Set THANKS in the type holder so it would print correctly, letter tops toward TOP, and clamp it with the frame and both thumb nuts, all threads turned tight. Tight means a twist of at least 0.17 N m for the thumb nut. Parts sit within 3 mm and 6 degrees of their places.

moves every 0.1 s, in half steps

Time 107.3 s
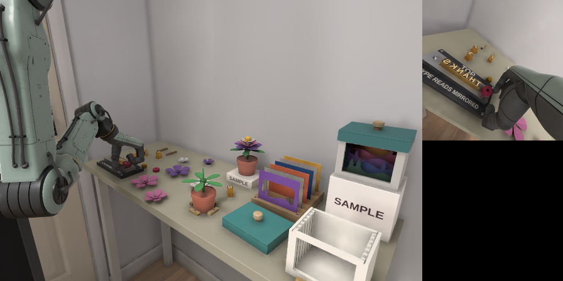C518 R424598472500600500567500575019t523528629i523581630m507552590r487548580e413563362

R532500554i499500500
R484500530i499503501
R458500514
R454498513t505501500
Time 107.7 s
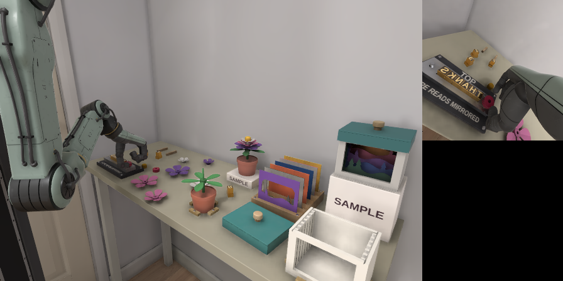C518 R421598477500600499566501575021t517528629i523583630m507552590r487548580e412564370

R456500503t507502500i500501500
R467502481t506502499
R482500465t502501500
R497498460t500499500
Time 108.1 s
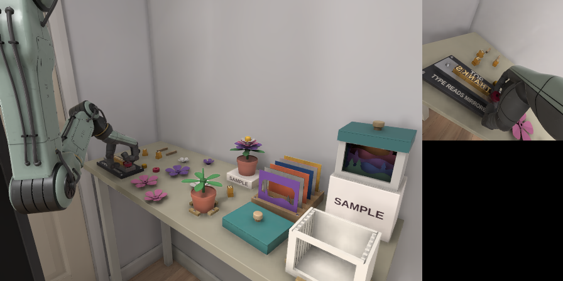C518 R415598474500600500567500575023t524529629i522591632m507552590r487548580e414564367

R509500459
R515502457t499500500i501489497
R510502469i502486497
Ri502488497
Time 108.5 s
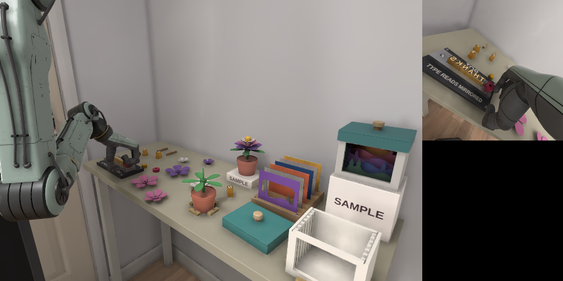C518 R418598467500600500567500574019t522529629i523582630m507552590r487548580e414563359

hold
Ri500501500
R500502500i499504501
hold
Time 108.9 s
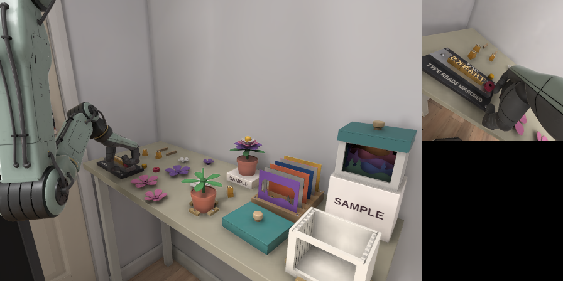C518 R418598467500600500567500574018t522530629i523582630m507552590r487548580e414562359

R511500512i499504501
R543500541
R560500562i500501500
R527500550
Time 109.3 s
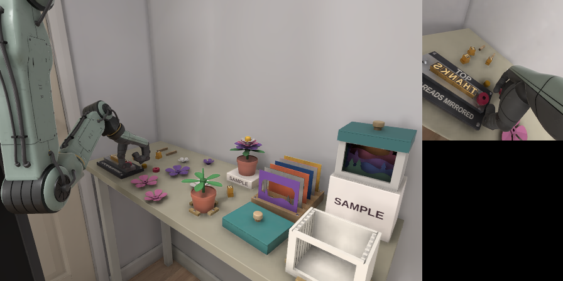C518 R427598476500600499567501574020t522529629i523584630m507552590r487548580e411564366

R478500527i500499500
R456498513
R454498513
R457498501t507500500
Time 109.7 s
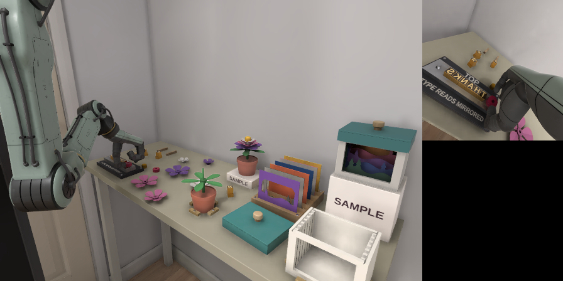C518 R419598478500600500566500575021t520528629i523584630m507552590r487548580e412564370

R466500479t507502499
R482502465t502501499
R498500461
R509502459t499500500
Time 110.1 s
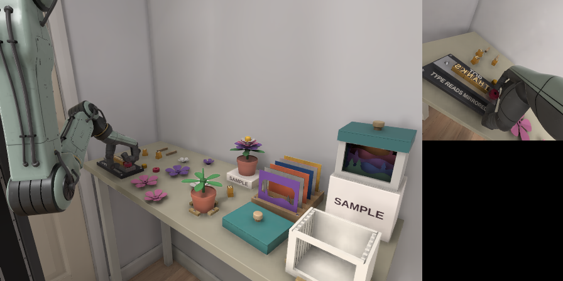C518 R416598472500600500567500575024t523530628i521594632m507552590r487548580e414564365

R518504460i501489498
R537502497i502487497
R561500546t499500500i501490497
R546500558i500499500
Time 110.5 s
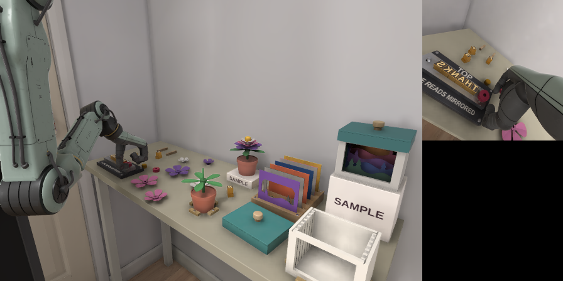C518 R426598475500600500567501574018t522529629i523580629m507552590r487548580e411564365

R497500538i500502501
R463500517
R453498511i500502500
R452498505t509499501
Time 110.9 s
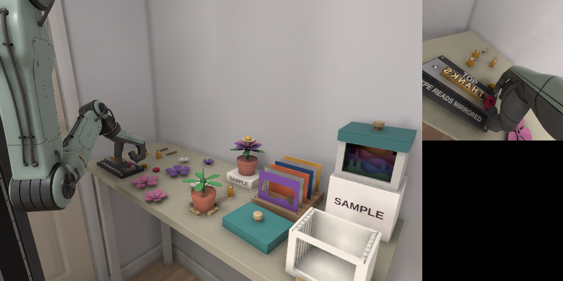C518 R420598477500600500566500575020t518528629i523583630m507552590r487548580e412564370

R460500489t510501500
R474502470
R493500462t500501500
R507502459
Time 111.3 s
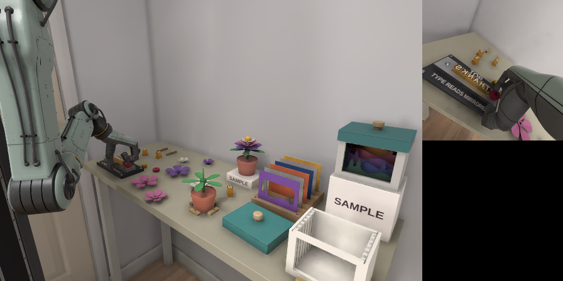C518 R416598473500600500567499575024t524529629i522592632m507552590r487548580e414564366

R514504455t498500500i500492499
R530504479i501488498
R553502529i501488498
R558500558i500496499
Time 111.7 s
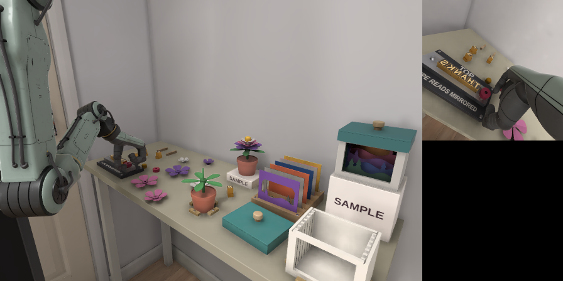C518 R425598473500600500567500574018t522529629i523581630m507552590r487548580e412563363

R518500547i500501500
R473500523
R455498512
R451498510i500501500
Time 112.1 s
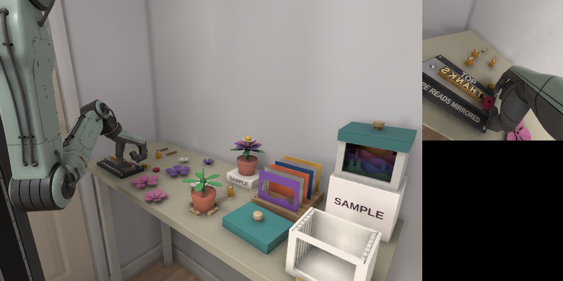C518 R421598477500600499566501575020t515528630i523583630m507552590r487548580e412564370

R455500496t508500499
R468502475t507501499
R487500464t502500499
R501500461
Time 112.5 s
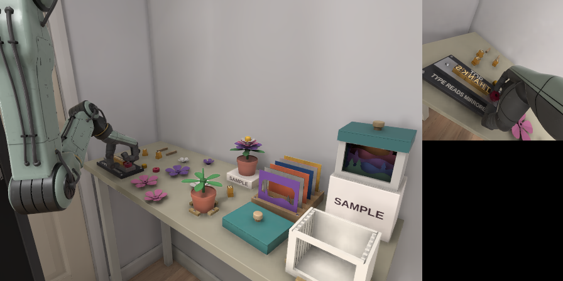C518 R416598473500600500567500575023t524529628i522591632m507552590r487548580e414564366

R511502457t498500500
R522504464i501489498
R542504508i501487497
R564502552i501492498
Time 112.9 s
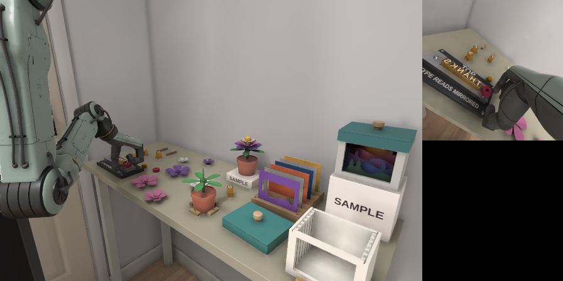C518 R423598472500600500567500575019t522529628i523581630m507552590r487548580e413563362

R537500554i500499500
R487500532i499503501
R460500515
R454498513t505500501
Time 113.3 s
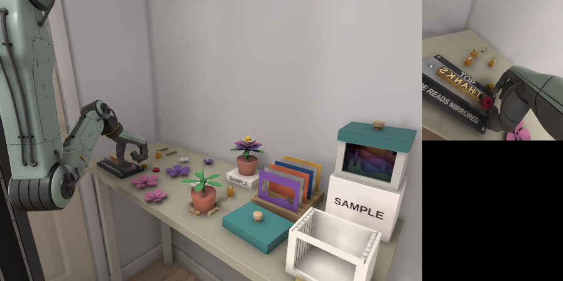C518 R422598477500600499566501575020t514529628i523583630m507552590r487548580e412564370

R456500503t507500501
R463502484t508501500
R478502467
R496498462t501500500
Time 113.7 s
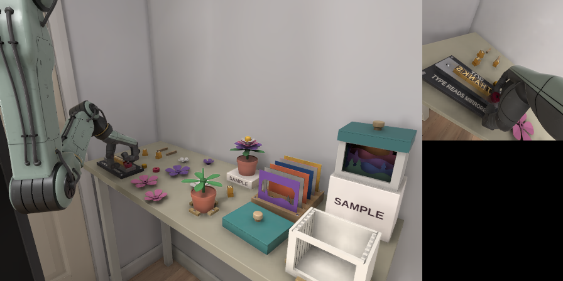C518 R415598474500600500566500575023t523529629i522590632m507552590r487548580e413564367

R508500458
R517504454i501491498
R515508462i501487498
R506506480i502487497
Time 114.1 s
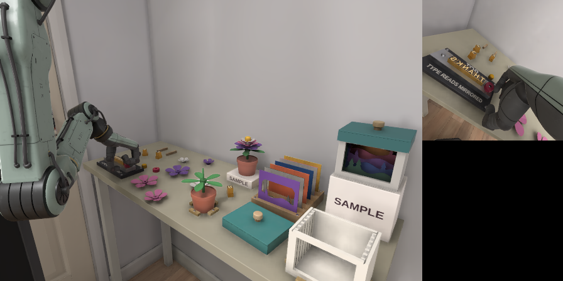C518 R418598467500600500567500575020t522529629i523583630m507552590r487548580e414563360

Ri501493498
Ri500501500
Ri499504501
hold
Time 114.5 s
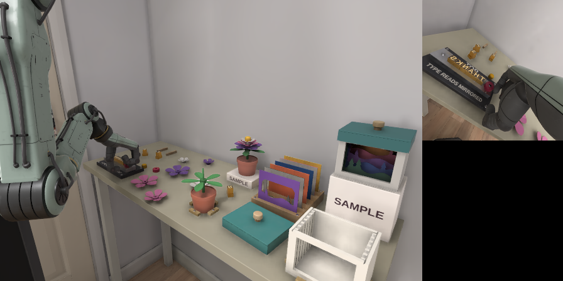C518 R418598467500600499567500575019t522529629i523582630m507552590r487548580e414562359

R509500508
R538500538
R562500563
R534500552
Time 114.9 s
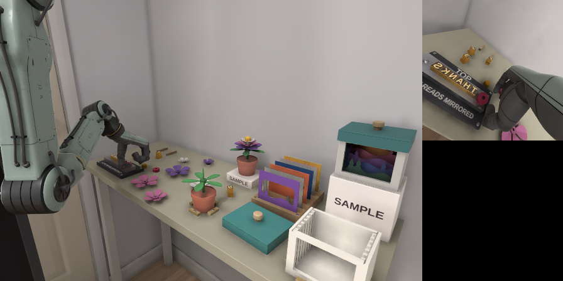C518 R427598476500600499567501574020t522529629i523583630m507552590r487548580e411564366

R483500527
R456498513
R454498513t505499500
R460500508t507498500
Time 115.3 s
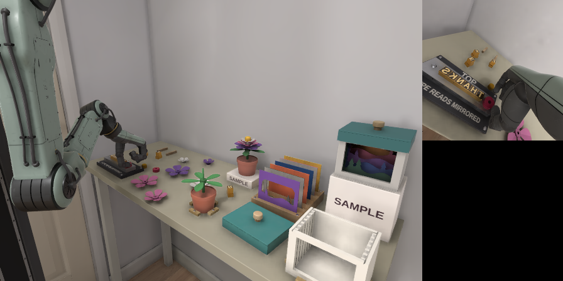C518 R422598477500600499567500575017t510531627i523583630m507552590r487548580e412564370

R467500500t514497501i500499500
R477498495502482501500t512498502
R487496494502462501500t516495502
R496496495501470498500t509497501i501496500
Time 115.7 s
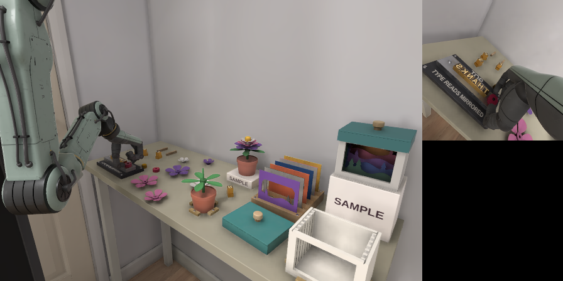C518 R418598476500600500552500585019t523530628i523583630m507552590r487548580e412564366

R502500497500492500500t501499500i500495500
R504504498499504502500
R503502499500508500500i500495500
Ri501495500
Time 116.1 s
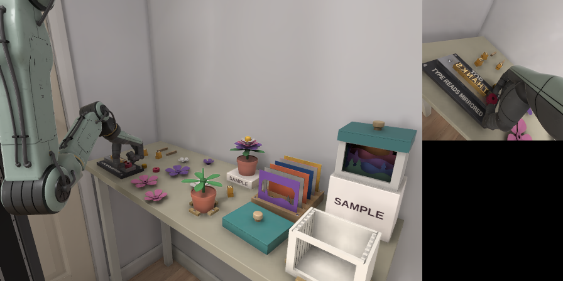C518 R419598476500600500554500584016t522529628i523577631m507552589r487548580e412564365

R498500499500502500500
Rt500504499i500497498m500500499
Rt501511497i502490495m501500497r500500497
Rt502519493i503483491m501500496r500500496
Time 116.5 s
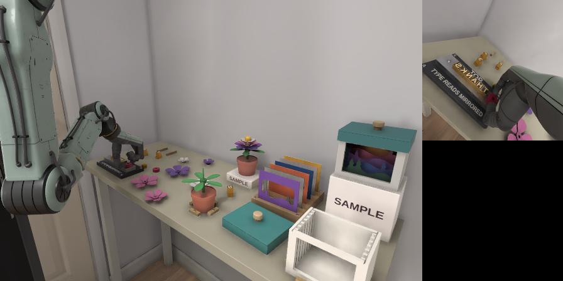C518 R419598476500600500554500584010t523534627i524575630m508552587r487548578e412564365

R498498499500502500500t502519492i504481489m500500496
R498498499500516500500t502520492i504479489m500500496r500500497
R498500499500536500500m500500496r500500497
R498500499501546498500t502520491i503478488m500500496r500500497
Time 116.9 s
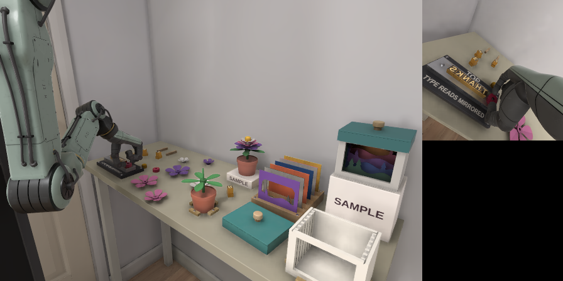C518 R419598476500600500569500573009t520536628i525575631m508552582r487549574e412564368

R498502499500548500500t504520490m500500496r500501497
R499502497500548500500t506520490m500500496r500501497
R499502497498548499500
R498502499498548499500t508520490m500501497r500501497
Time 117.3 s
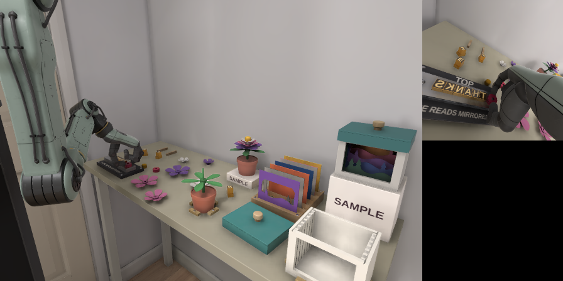C518 R419598476500600500590500544008t517536628i528575631m508552578r487550570e412565376

R498502499498548499500
R498502499499532502500
R498502499499512502500t511520490m500501499r500501498
hold
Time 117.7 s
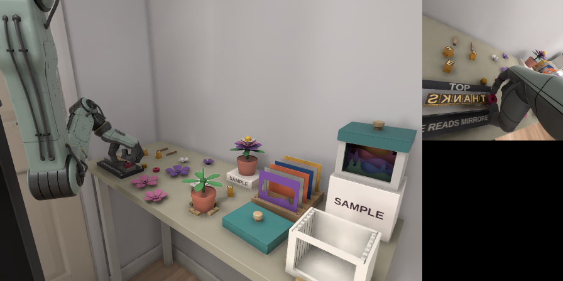C518 R419598475499600500596500527009t515536629i528575631m508554576r487551568e410565383

hold
Rt510518492i500479488
R499500502t505507497i499491496
R499502502t499500500i500500501
R500502500500498500500t500499500i500501500
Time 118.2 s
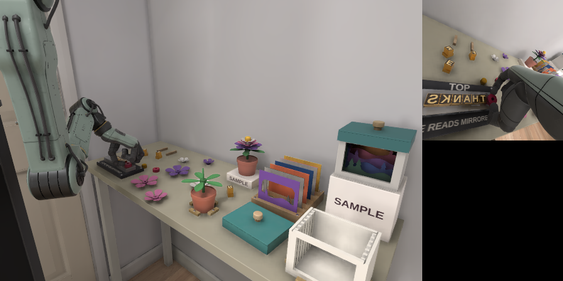C518 R419598475499600500596501527009t515536629i527575631m508554576r487551567e410565383

R500502500500472500500
R500502500500446500500t500498500i500501500
R500502500500434500500t500497501i500502500
R503500499500432500500t501492502i499507500m500499503r500499503
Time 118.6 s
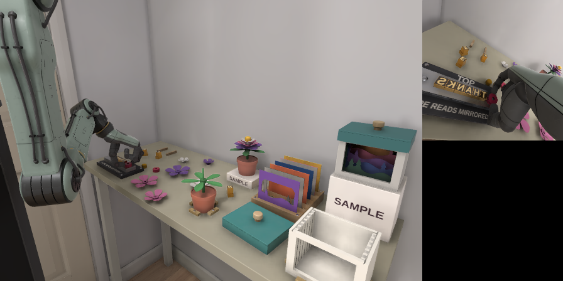C518 R419598476500600499582501557012t515534629i527577631m508554576r487551567e412565374

R502498501503434499500t504494500i498508499m500498508r500498506
R499498502503438499500t507502499i496499499m500499513r500497512
R500500500502460501500t506506499m500500511
hold
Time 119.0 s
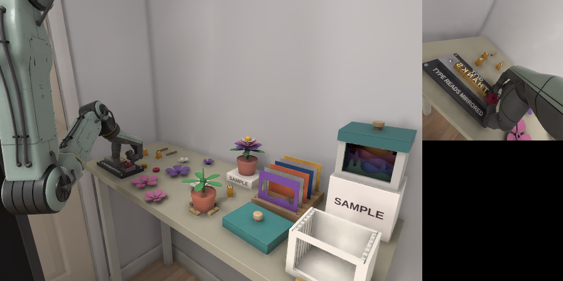C518 R419598476500600499552501586014t521532629i524580631m508552588r487548578e412564365

R500502500502502501500t501504500i500495500
R500500500500508500500t500502500i499500500
R500500500500506500500t500499499i500498499
Rt501507496i502490495m500500497r500501498
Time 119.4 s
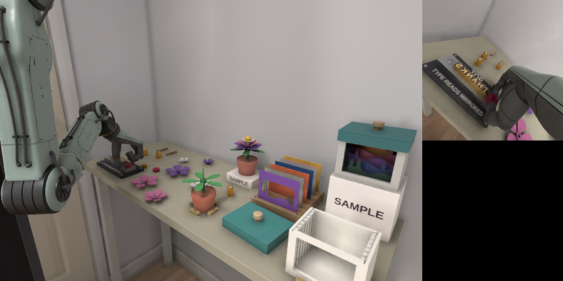C518 R419598476500600499554501584012t522535629i523578631m508553590r487548579e412564365

Rt502516492i503482491m500499496r500500496
Rt503519491i504480490
R501500498501502498500t503520491i504479490m500500496r500500496
R501500498501516498500t503521491m500500496r500500497
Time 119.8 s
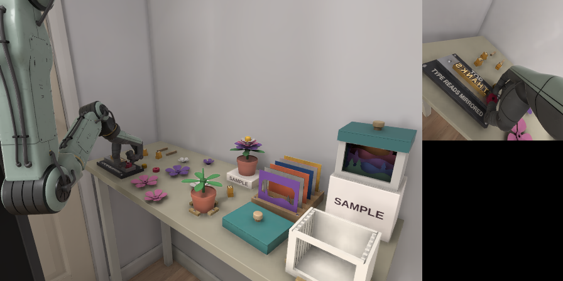C518 R419598476500600500555500584009t522536628i524576630m508552585r487548575e412564365

R498500499500536500500i504479489m500500496r500500497
R499502497500546500500m500500496r500501497
R499502497500548500500
R499502497498548499500t506521489m500500496r500501497
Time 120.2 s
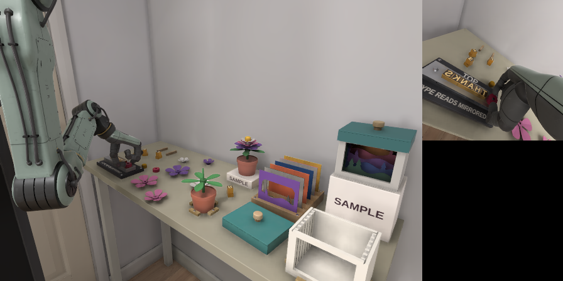C518 R419598476500600500578500563009t518536629i524576631m508552580r487549571e413564371

R499502497497548501500
R500502496499538502500t509520489m500501497r500501497
R500502496500526500500
R500502496498520499500
